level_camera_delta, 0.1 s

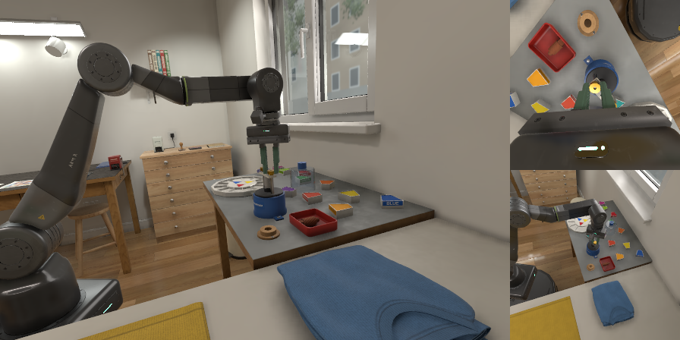R 33 142 665, 0 100 0, -97 0 24, 19. Camera 280, -2 21 98, 100 8 0

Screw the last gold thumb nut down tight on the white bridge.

R500500500500501500515
